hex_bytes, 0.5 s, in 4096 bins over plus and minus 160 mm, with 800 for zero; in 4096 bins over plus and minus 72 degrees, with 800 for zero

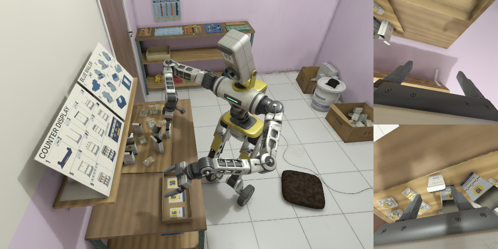R -159 973 1038, -17 99 2, -10 0 -100, 72. L -130 872 527, -86 50 -8, 10 0 -100, 110. Base. Camera 1104, -3 69 72, 100 4 0

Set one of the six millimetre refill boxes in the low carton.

7FC827A7F8047EC80E587800800800800800800000800800800
